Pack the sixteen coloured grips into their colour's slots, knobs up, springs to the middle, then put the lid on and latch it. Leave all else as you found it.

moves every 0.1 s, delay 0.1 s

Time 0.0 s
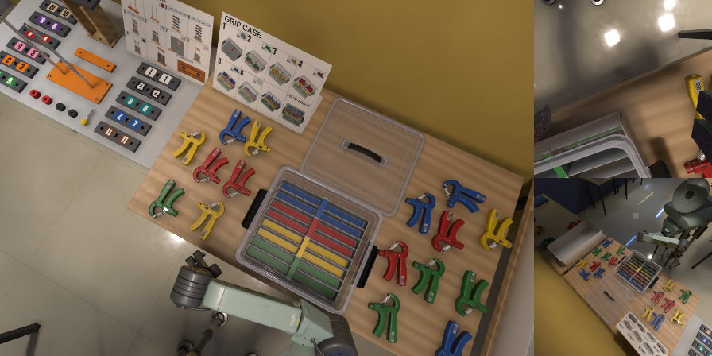C576 R458724232500600500438500578120e537690198

hold
R500498500
R500492500e500492500
R500483500e500483500
R500477500e500477500
R500473500e499475500
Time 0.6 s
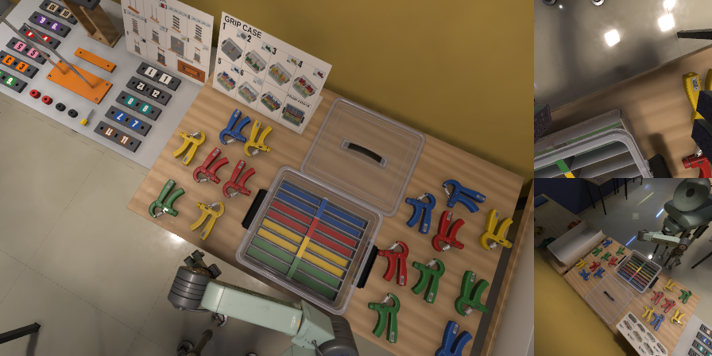C576 R458718232500600500438500578120e537684198

R500474500e499476500
R500477500e499478500
R500479500e500479500
R500479500e500479500
R500480500e500479500
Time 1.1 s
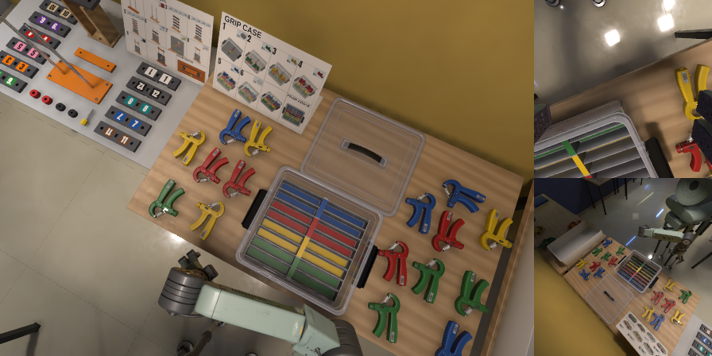C576 R458705233500600500438500578120e536672198

R500483500e501481500
R500489500e502485500
hold
hold
hold
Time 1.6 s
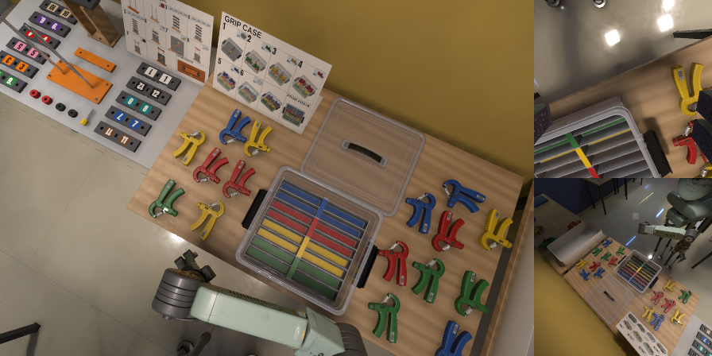C576 R458700232500600500438500578120e537666198

hold
hold
B501499501
B507495506
B516489514
B526482522
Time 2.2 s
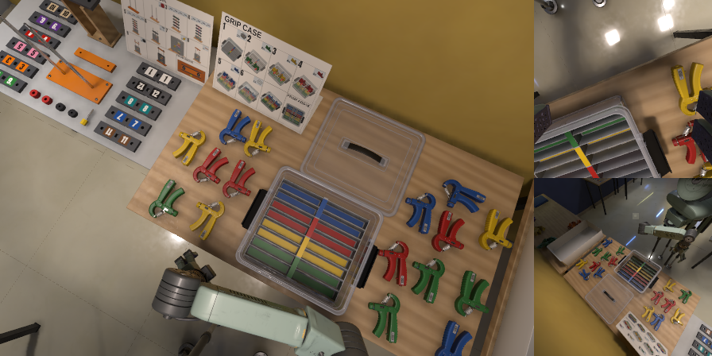C576 R458700233500600500437500577120e537666199

B534476529
B542471536
B547467541
B552464545
B555463548
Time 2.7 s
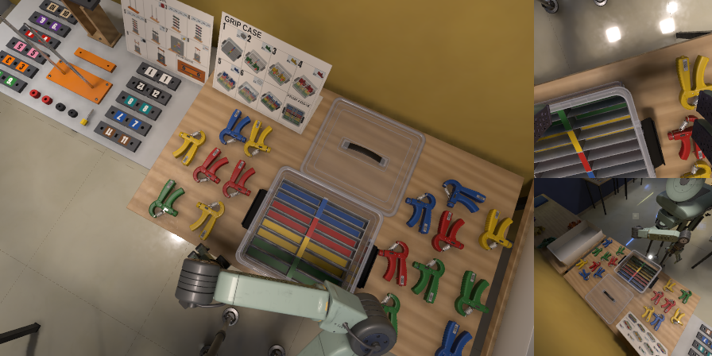C576 R468700238500600500427500569120e550666213

B555463548
B556463548
B552465545
B548467542
B542471537
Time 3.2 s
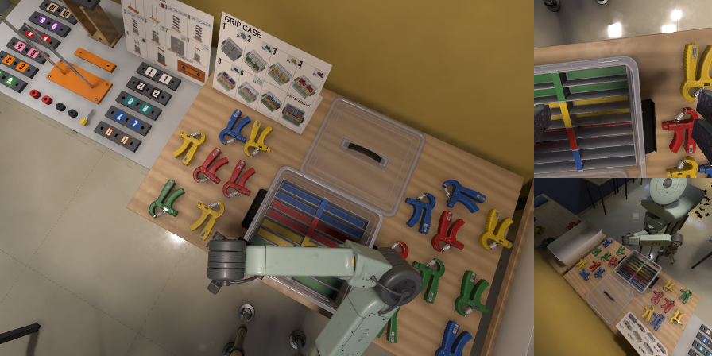C576 R481700249500600500416500554120e567666241

B534477530
B525483522
B516488514
B507494506
hold
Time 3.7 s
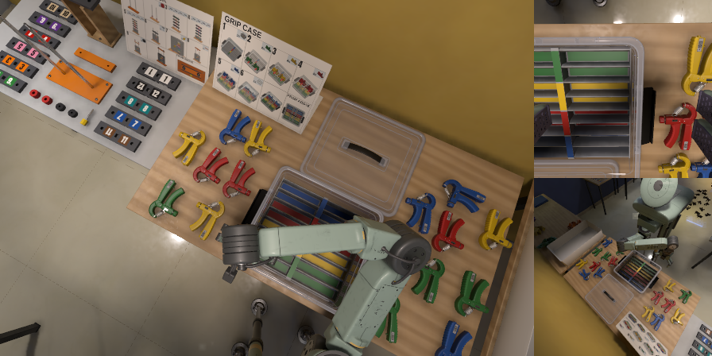C576 R486700253499600500412500548120e572666252

hold
hold
hold
R495502500498504503500
R487504500496510505500
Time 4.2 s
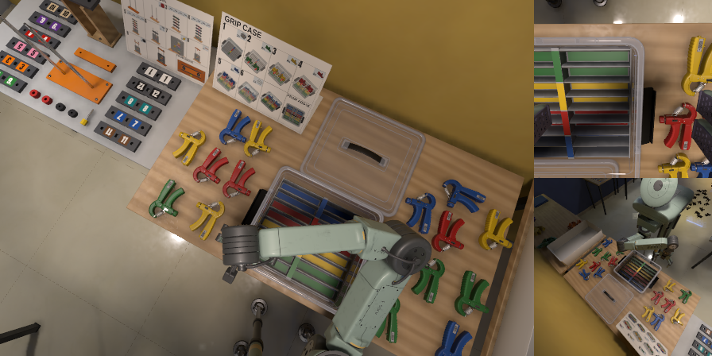C576 R485700253498600499413499549120e572667252

R475512502493519507500
R465520503492526509460
R458526505493529510460e486520516
R454529507493531510460e483523518
R452531510493532510460e483516514
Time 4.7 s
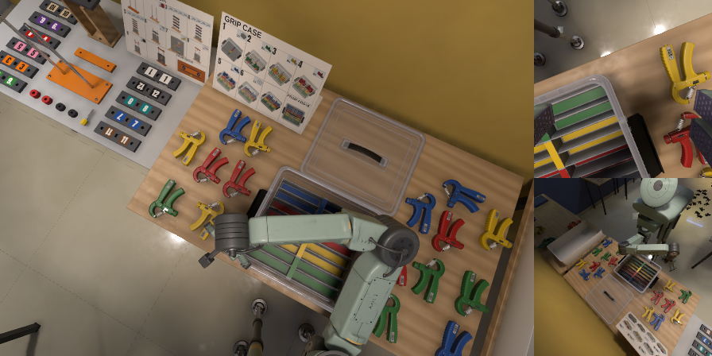C576 R467711255481598491444497583110e566673258

R452531513494533510460
R452530516496533511460
R454530519497532511460
R456529522498531512460
R458528524499530513462
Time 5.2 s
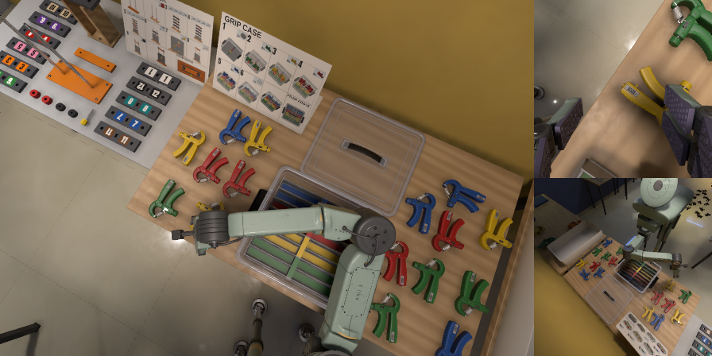C576 R442727264461592500500500600065e556675262

R461527526500529514500
R465526526501526514500
R469525525503522514500
R473524522504518513500
R476525519507514512500
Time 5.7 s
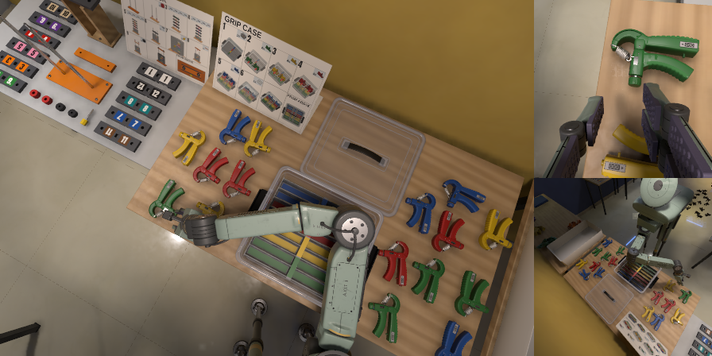C576 R424741277445580522542504591036e547678265

R480524516509509510500
R486520511508504507500
R492514506506502504500
R496508503
R498503500501500501500
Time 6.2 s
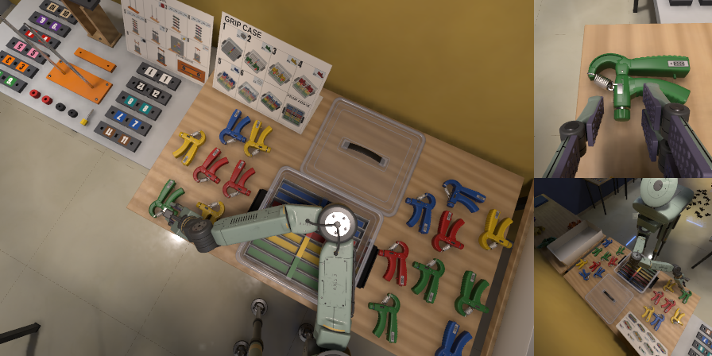C576 R417750282439571536550499587036e542685268

R500500500
hold
R499501500
R496510502
R492520504
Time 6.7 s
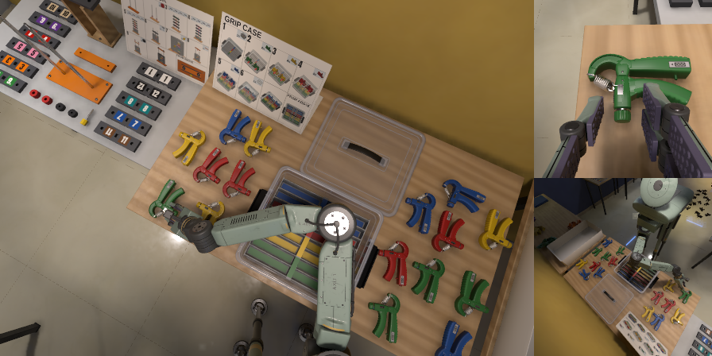C576 R417752283439571536550499587036e541687268

R490525505
R490526505
R492521504
R495515503
R498507502
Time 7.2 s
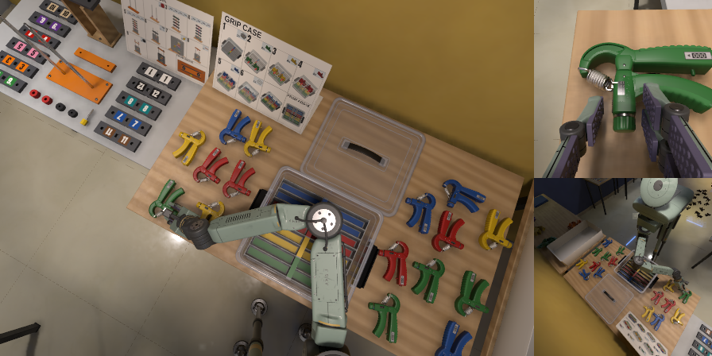C576 R412763285439571535550499587036e536696270

hold
hold
R500500500500500500477
hold
hold
hold
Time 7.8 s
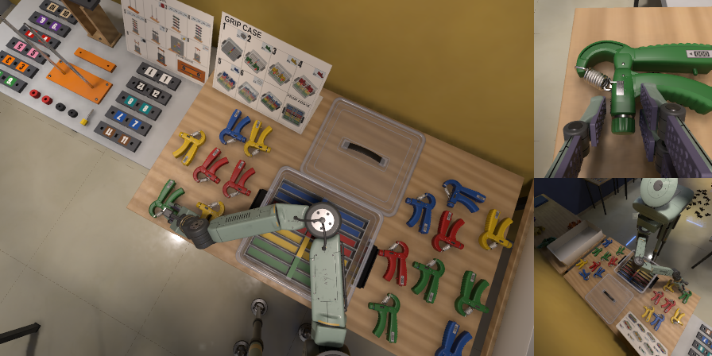C576 R412764285439571536550499587024e536697270

hold
hold
hold
hold
hold
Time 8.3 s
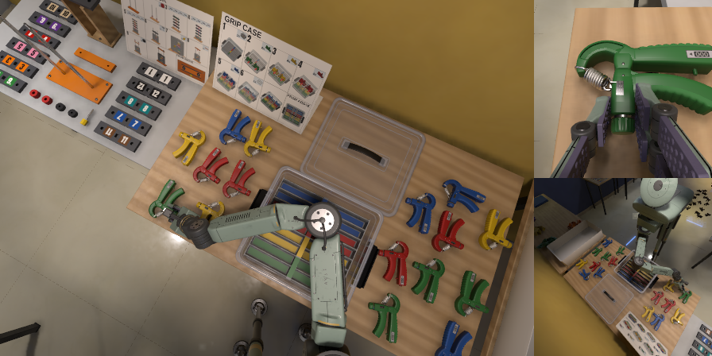C576 R412764285439571536550499587022e536697270

hold
R501488499
R503475499e504479497
R512460496499499499500
R524453492497499498500
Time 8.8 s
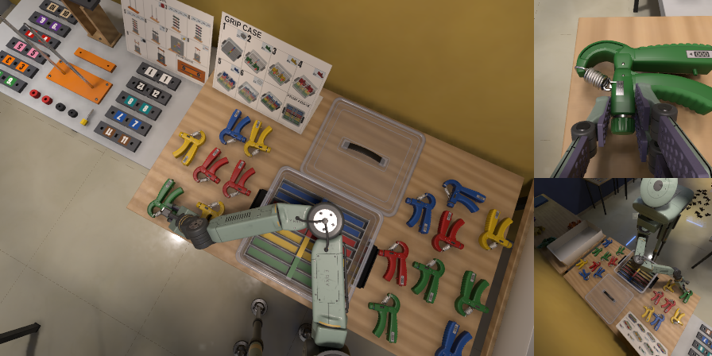C576 R414755284439572535549500587022e539689269

R534451488494498497500
R540453485491498495500e540479488
R543458483488499494500e541491489
R546460482486500494500
R548462481485502495500
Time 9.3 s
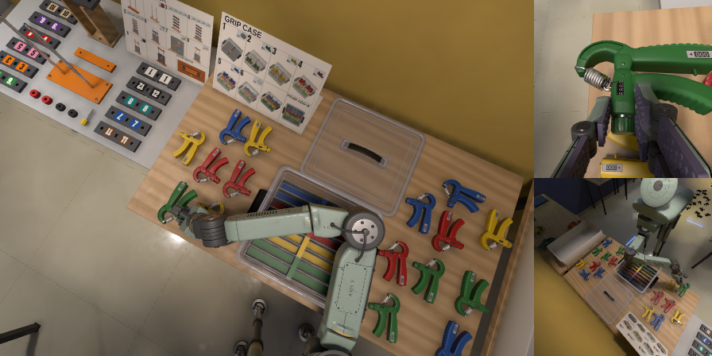C576 R436731276446581520549511587022e559677262

R548465481483505496500
R550467480481507496500
R552469479480508495500
R552472479481509495500
R552474478480511494500
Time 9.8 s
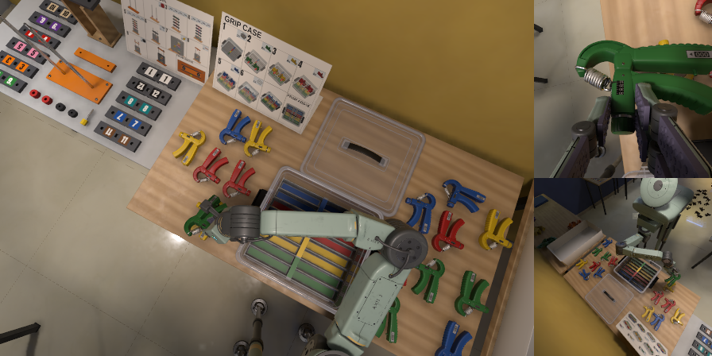C576 R462714265453588498561533572022e579674252

R552477477479512494500
R553480477479513493500e531502477
R556483476478515492500
R556486474478516492500
R555490473477516491500
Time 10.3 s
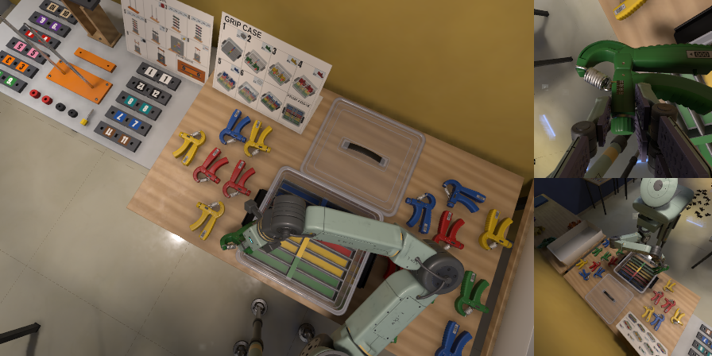C576 R491704253461589475580546538022e596674238

R554493473477517490500
R553498474477518489500
R554503473477520488500
R552510472477520488500
R549516473477521487500
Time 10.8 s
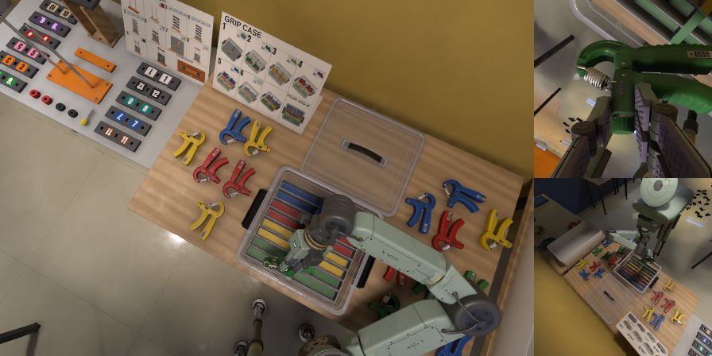C576 R519704238464581453593535490022e612675215

R544523475478521486500
R537529479480519487500
R525529486485515489500
R513523494491509492500
R505513498496504496500
